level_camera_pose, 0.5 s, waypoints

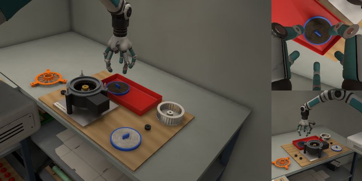R -40 505 1001, 1 100 0, -49 0 87, 92, tips 0 -55 147, 50 -16 147, 31 43 146, -32 44 147, -49 -16 147. Base. Camera 652, 4 53 84, 100 -7 0
R490626500501600500451500587092t500500500i500500500m500500500r500500500l500500500 B500500500

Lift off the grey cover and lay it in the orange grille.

R484617494500600500476500597134t500478500i521493500m513518500r487518500l478493500
